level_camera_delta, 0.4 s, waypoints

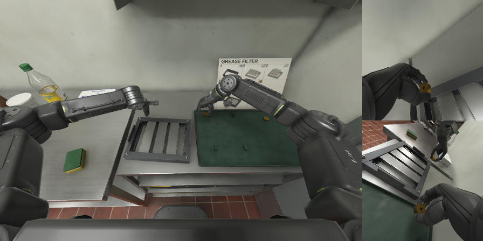R 123 467 428, 9 99 -6, -97 10 22, 19, tips 13 22 104, 20 54 106, 5 54 105, -9 36 47, -18 35 43. L -182 469 440, 1 100 -3, 21 -3 -98, 19, tips 12 -24 105, 20 -55 106, 5 -55 105, -9 -36 47, -18 -35 43. Base. Head 0 50. Camera 574, 0 77 63, 100 0 0

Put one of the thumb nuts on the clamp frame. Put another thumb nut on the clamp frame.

R417511507504448510485t502519494i499490497m500492497r500500500l500500500 L441516516503473501485t502482495i498510497m500509497r500500500l500500500 B500500500
